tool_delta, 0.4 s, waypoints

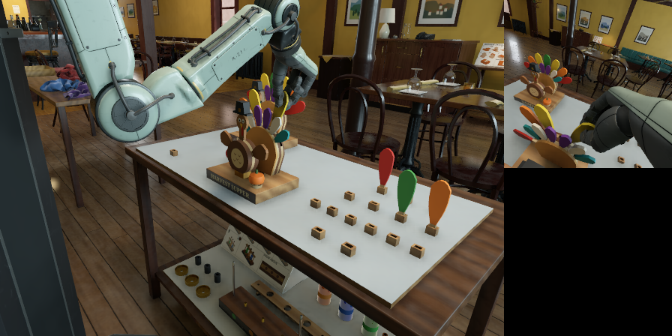R 80 169 881, -21 94 28, 77 -2 64, 1, tips 19 47 148, 30 67 149, 7 66 150, -14 51 67. Base. Camera 420, 0 38 93, 100 -1 0

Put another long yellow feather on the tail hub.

R500500509500500500499t501518493i498491497m499490495r500500500 B500500500
